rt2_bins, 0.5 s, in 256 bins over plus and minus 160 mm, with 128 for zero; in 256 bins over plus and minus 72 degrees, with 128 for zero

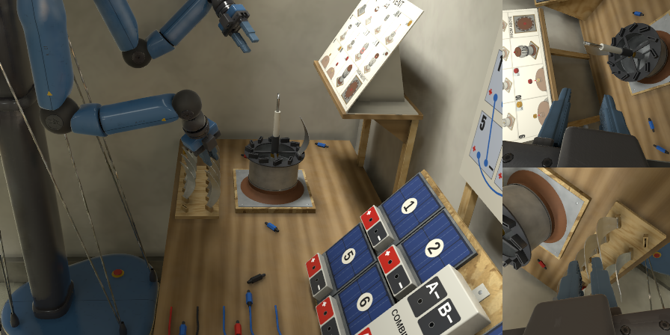R 445 -141 202, 26 38 -89, -70 -55 -45, 15. L 567 158 449, 52 -63 -59, -48 36 -80, 38. Base. Camera 451 -1423 893, 8 87 -49, 100 -6 4

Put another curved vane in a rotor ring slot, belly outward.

0 124 140 84 128 128 130 214 128 128 128 128 128 128 153 128 128 128
